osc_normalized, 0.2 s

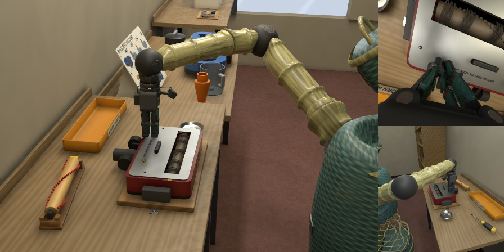R 695 -285 53, 0 0 -100, -2 100 0, 10. Camera 432 1051 744, 9 -89 -44, -99 -11 2

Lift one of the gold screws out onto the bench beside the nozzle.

[-0.008, 0.028, 0.000, 0.000, 0.002, 0.507, 0.84]
